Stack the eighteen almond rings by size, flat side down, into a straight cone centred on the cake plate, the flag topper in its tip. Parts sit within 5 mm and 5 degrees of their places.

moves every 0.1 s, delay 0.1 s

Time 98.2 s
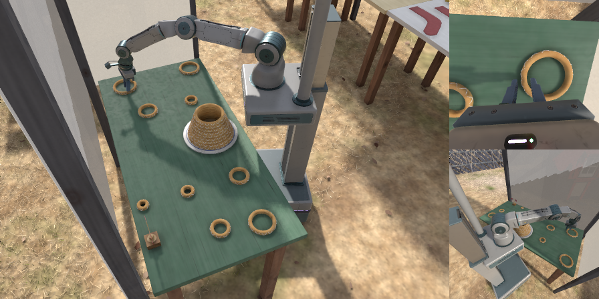C549 R369798619486599497451496587027e457704609

R500500499
Re498498492
hold
hold
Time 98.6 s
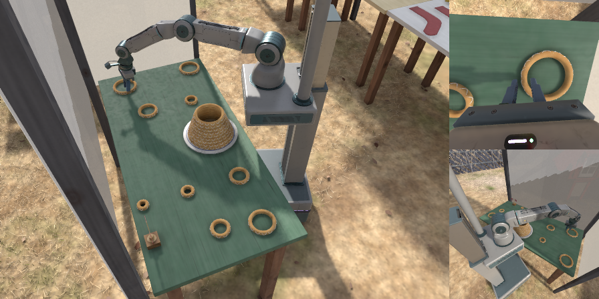C549 R369798619486599497451496587027e455703605

hold
hold
R500505501
R500510501501500500500
R500514501
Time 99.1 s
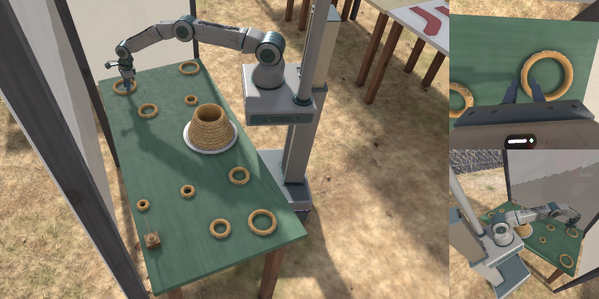C549 R369799619486599497451496587027e455705605

R500513500
R500511500
R500507500
hold
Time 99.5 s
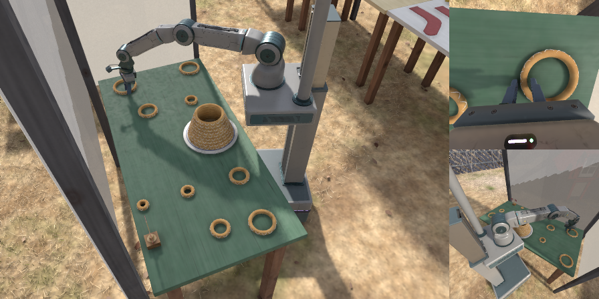C549 R369804619486599498451495587027e455708605

hold
hold
R500500500500500500497
hold
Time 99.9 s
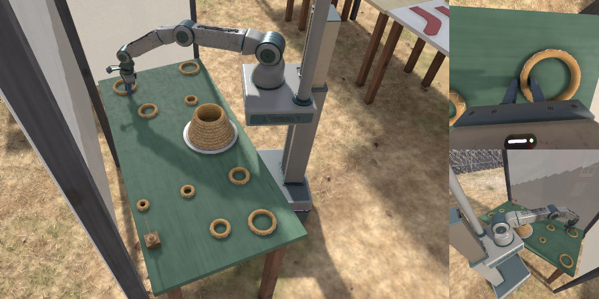C549 R369804619486599498451495587024e455708605

R500500500500500500497
hold
R500500500500500500497
hold
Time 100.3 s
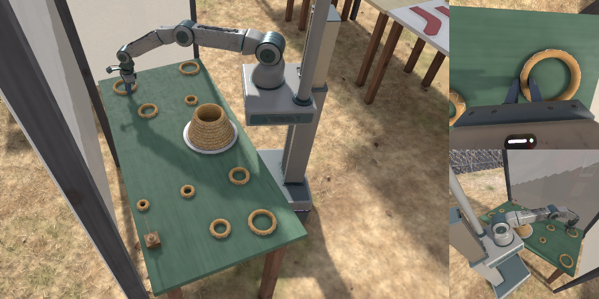C549 R369804619486599498451495587018e455709605

R500500500500500500497
hold
R500500500500500500497
hold
R500497500500500500497
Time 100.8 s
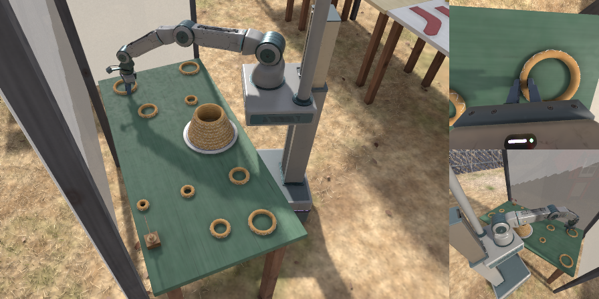C549 R369804619486599498451495587016e455709605

R500492500
R500485500
R500480500
R500479500
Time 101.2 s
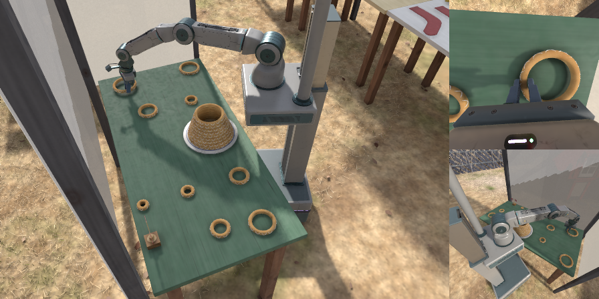C549 R369799619486599498451495587016e455704605

R500483501
R501489500
R500495500
hold
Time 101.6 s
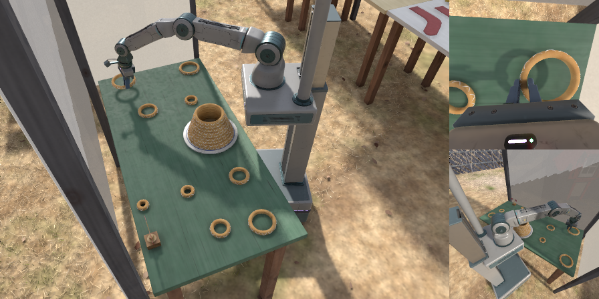C549 R369794619486599498451495587016e456700605

hold
R500499500
hold
hold
hold
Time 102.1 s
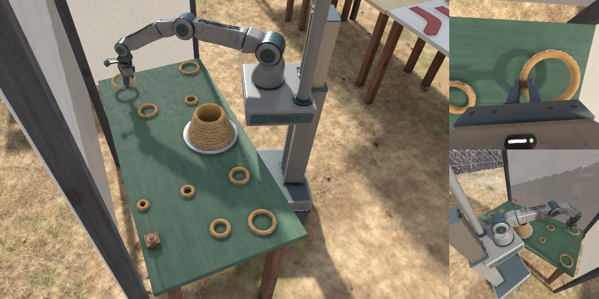C549 R368794619486599497451495587016e456700605

R504491497
R510481492500501501500
R520473484500502501500
R530473477500503500500
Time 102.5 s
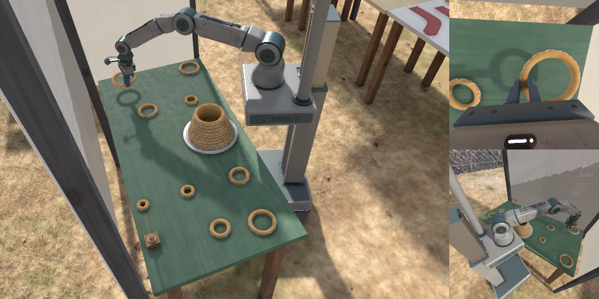C549 R372788616485599498453495588016e458689605

R537475470500503499500
R541477467500504499500
R544479464500504499500
R544481464500504500500
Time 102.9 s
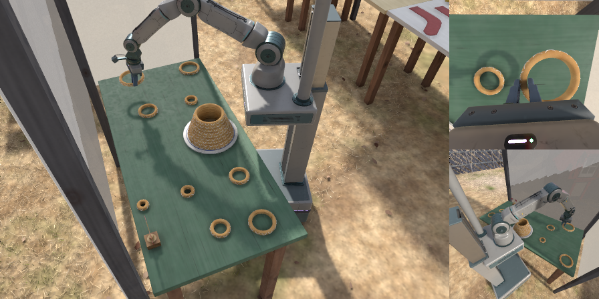C549 R388779604485599499457495590016e465665598

R545483463500504500500
R545484464500505499500
R546486464500505499500
R545487463500505499500
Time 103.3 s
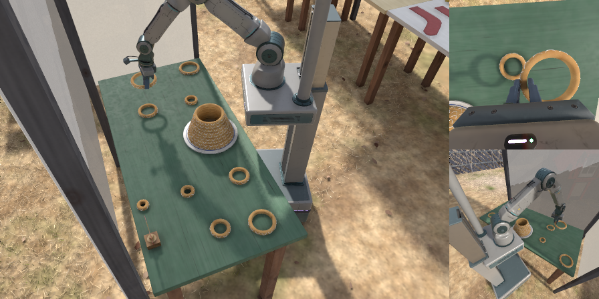C549 R407772589485599500464495593016e475649588

R546488463500505499500
R546489463500505499500
R546490463500505500500
R546491463500505500500
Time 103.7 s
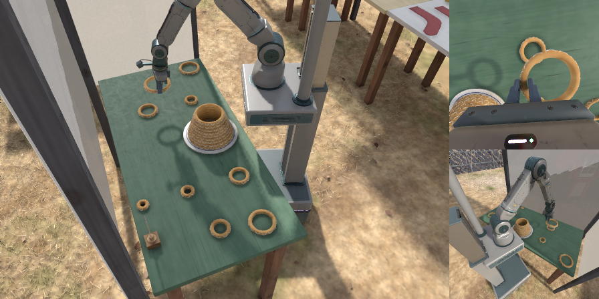C549 R425768574485599501470495595016e486638577

R546491463500505499500
R546492463500505499500
R546493463501505499500
R547494463501505500500
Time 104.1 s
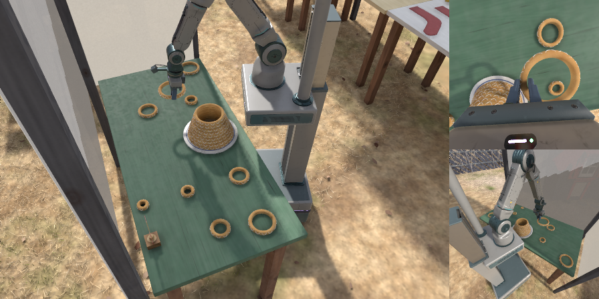C549 R444764559485599502477495597016e498631565

R547495462500505500500
R547496463500505500500
R546498463500504499500
R546499463500504499500
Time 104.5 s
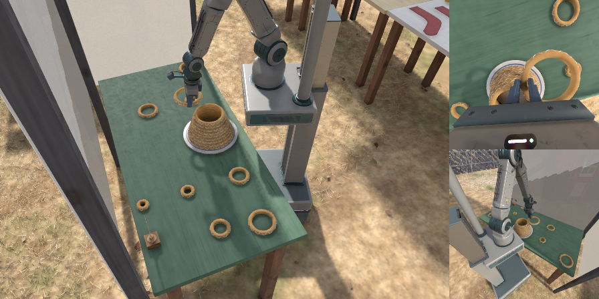C549 R463763544485599503484494599016e511627554

R543501466500503499500
R539503470500503500500
R530505476
R522507483
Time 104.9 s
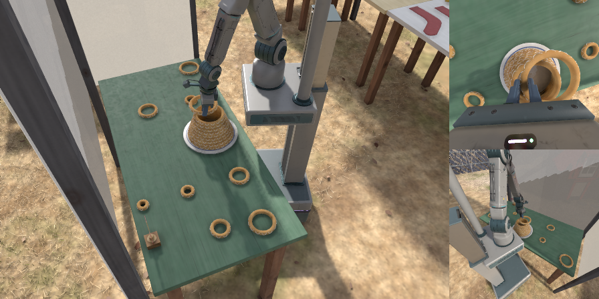C549 R479764531485599504488494599016e521626545

R512506490
R506504495
R502502498
hold
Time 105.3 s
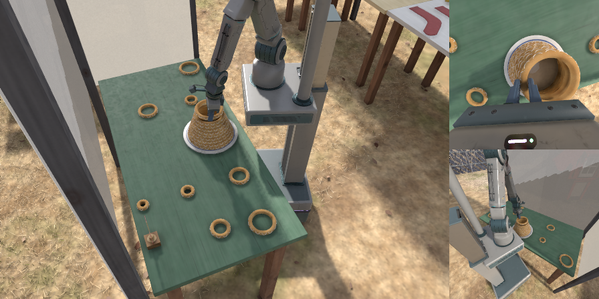C549 R482766528486599504488494599016e522627542

hold
hold
R500505501501500500500
R500511501
R500512500501500501500
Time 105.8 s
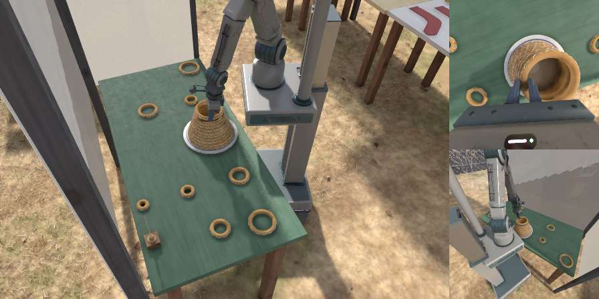C549 R482767529486599505488494599016e520628540

R500508500
hold
R500502501500500500511
hold
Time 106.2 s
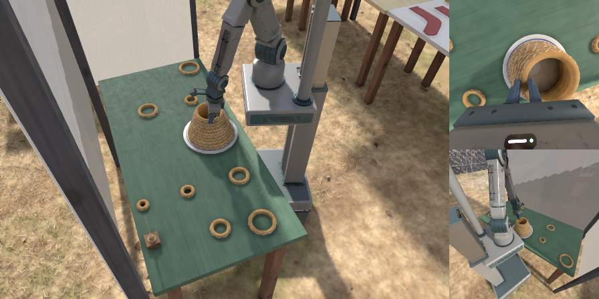C549 R482769529484599505488493599017e520630538

R500501500
hold
hold
hold
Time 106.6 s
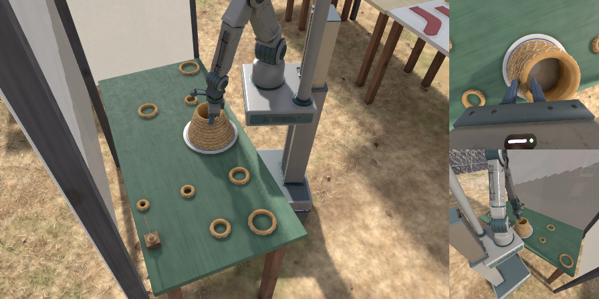C549 R482770529485599505488493599027e520630538

R499489502
R497479505
R491474517500499499500
R484477530
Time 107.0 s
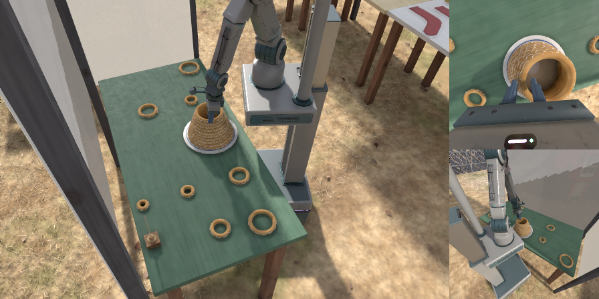C549 R481765530485599505488493599027e523626545

R478483542500498499500
R477488549500497499500
R478493552500497498500
R478496553500498498500
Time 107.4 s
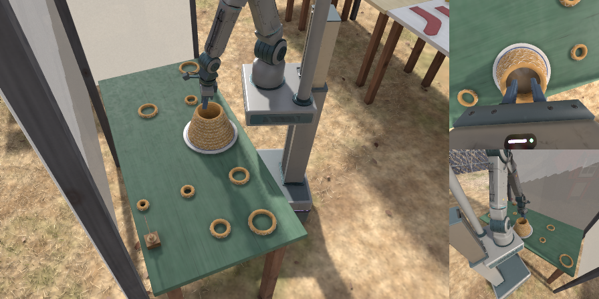C549 R473758547487599504485494599027e519622559

R479500554500498498500
R481501554500497499500
R483503555501497499500
R484504555501497499500
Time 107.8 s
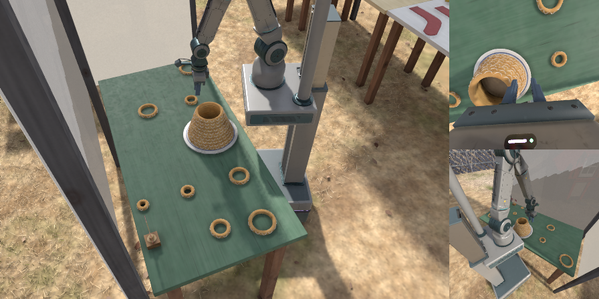C549 R465758569489599503481495598027e513623571

R485506555500497498500
R486507556500497498500
R488509556500497498500
R489509556501497498500
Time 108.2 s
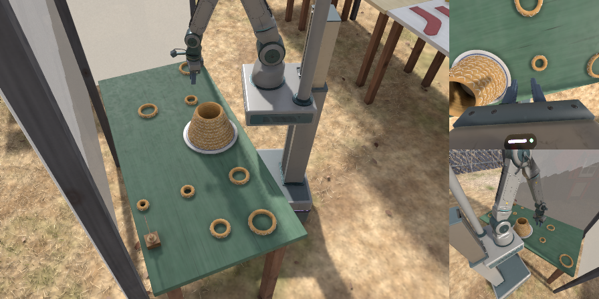C549 R459761591492600503477495597027e505626583

R490510555501497498500
R491512555500497499500
R492514555500497499500
R493515555500497498500
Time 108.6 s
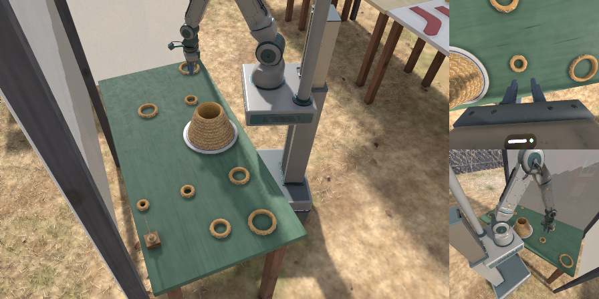C549 R455765613494600502472496596027e499631597

R493517554501497498500
R494519553501497498500e484522532
R495522552500497499500e485524533
R495525551500497499500e486527534
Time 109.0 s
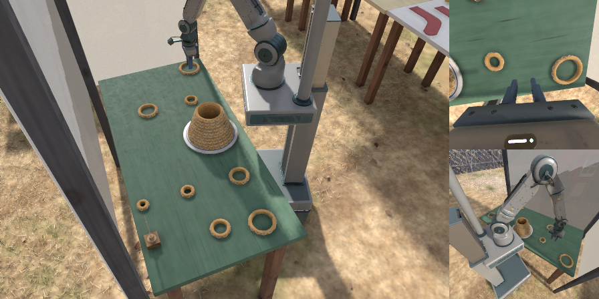C549 R453772635497600502468497595027e493640611

R497529549501498499500e487530535
R498533545501498499500e488532534
R500536537500498499500
R500536529500498499500
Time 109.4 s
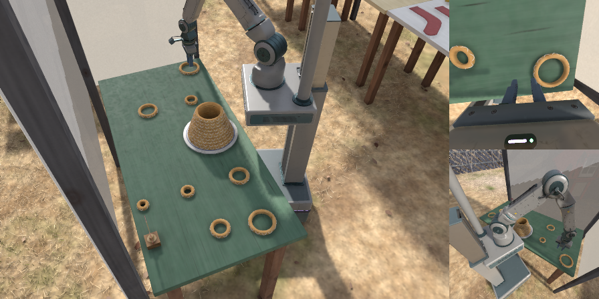C549 R452785654499600502465498593027e488653625

R501531518
R501524510
R501515504
R500508501
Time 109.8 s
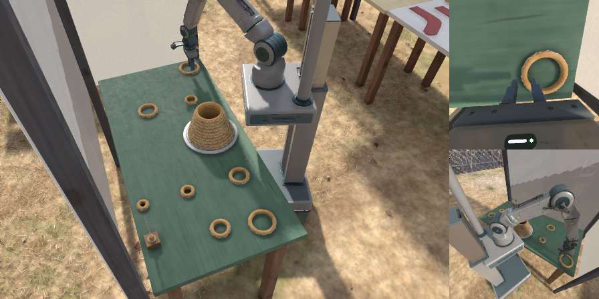C549 R452797661500600502463498593027e485662631

R500503500
hold
R500500500
hold
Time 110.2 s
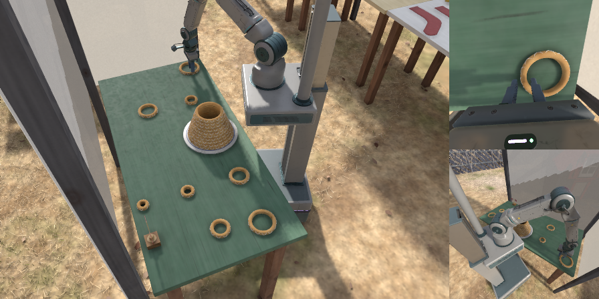C549 R452798661499600502463498593027e484662631

hold
R500504500
R500510500
R500514500
R500513500
R501510500
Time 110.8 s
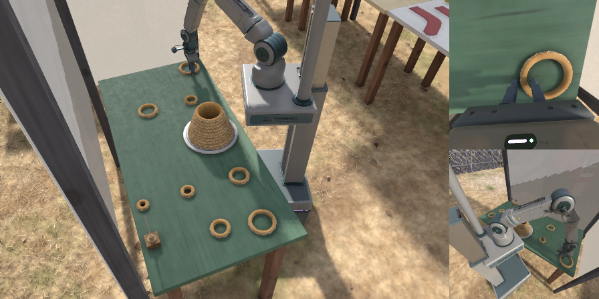C549 R452802661499600502463498593027e483666633

R500507500
hold
hold
hold
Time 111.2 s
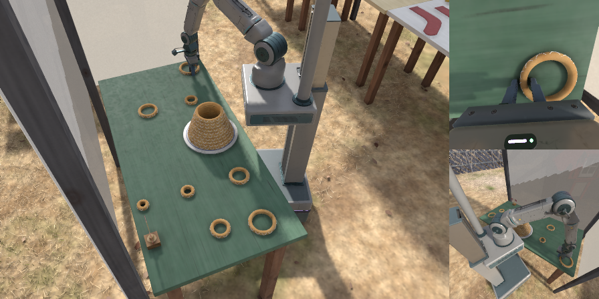C549 R452804661499600502463498593027e482667633

R500500500500500500497
hold
R500500500500500500497
hold
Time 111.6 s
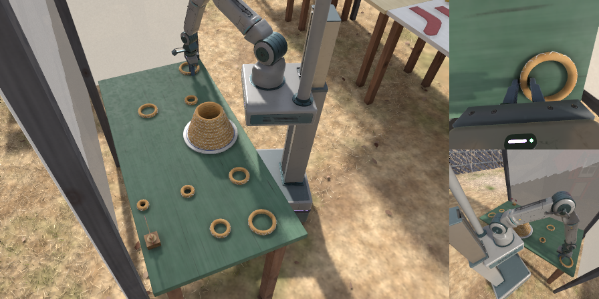C549 R452804661499600502463498593021e482667633

R500500500500500500497
hold
R500500500500500500497
hold
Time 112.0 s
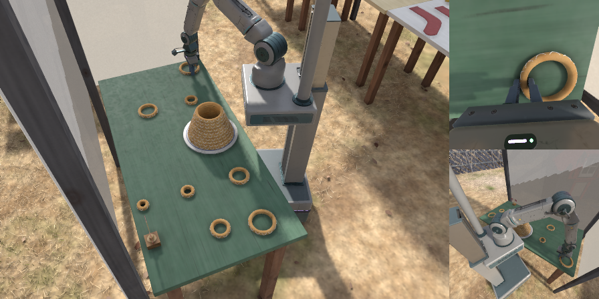C549 R452804661499600502463498593016e482667633

R500500500500500500497
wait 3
R501489499
R501478496
R504470484
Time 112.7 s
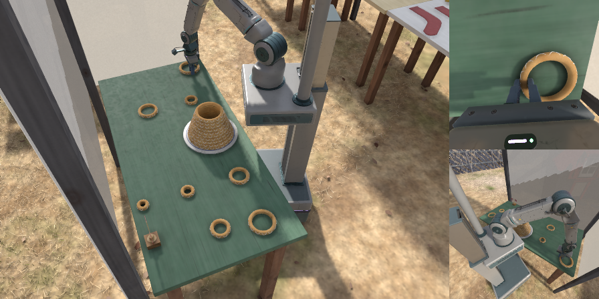C549 R452800661499600502463498593016e484664632

R507471468
R509471457
R510470452
R510470450
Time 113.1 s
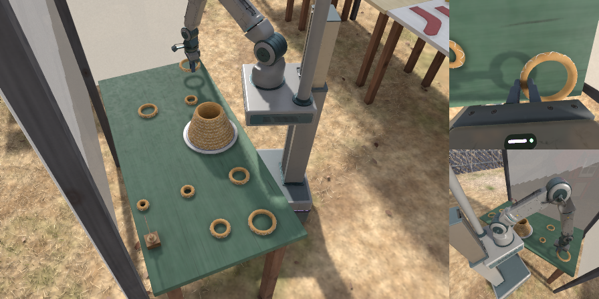C549 R455788646499600502463497593016e487651620

R510472449
R510474448
R510476447
R510477447
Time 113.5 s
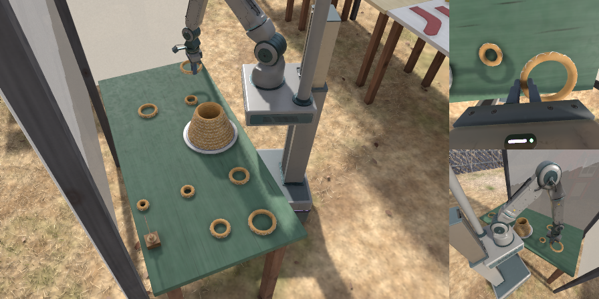C549 R459777625499600503463497593016e491639605

R510479446
R511480446
R511481445
R512482445
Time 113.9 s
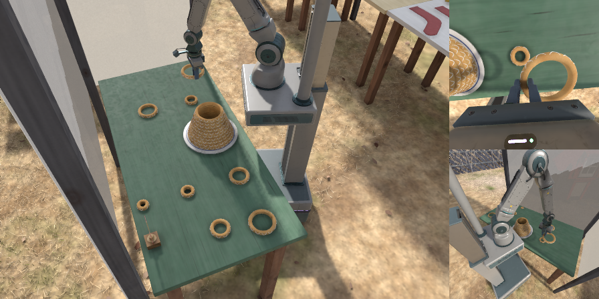C549 R464769603499600503463497593016e498630589

R512484444
R513485444
R513486444
R514487444
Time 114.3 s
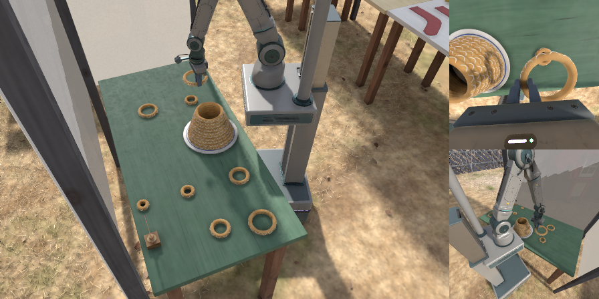C549 R469763580499600503463497593016e507625575

R515489444
R516490444
R517492444
R519494444
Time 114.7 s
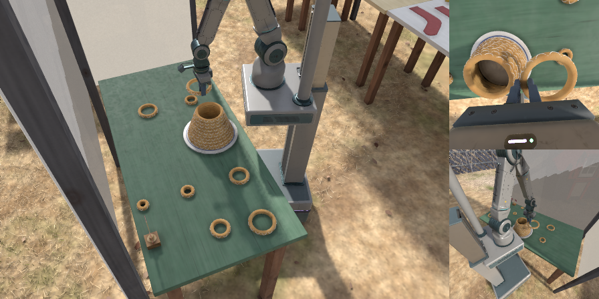C549 R475759557499600503463497593016e516622566

R519496445e513499477
R519500450
R519504456
R515508467
